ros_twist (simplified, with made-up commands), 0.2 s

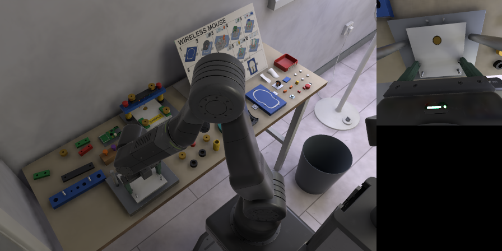R 375 220 43, 0 0 -100, 1 -100 0, 105. Base. Camera -125 396 945, 51 -38 -77, -62 -79 -2

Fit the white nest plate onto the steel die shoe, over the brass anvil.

twist: {linear: {x: 0.001, y: 0.000, z: -0.003}, angular: {x: 0.00, y: 0.00, z: 0.00}}
gripper: {position: 0.110}
cmd_vel: {linear: {x: 0.000, y: 0.000}, angular: {z: 0.00}}
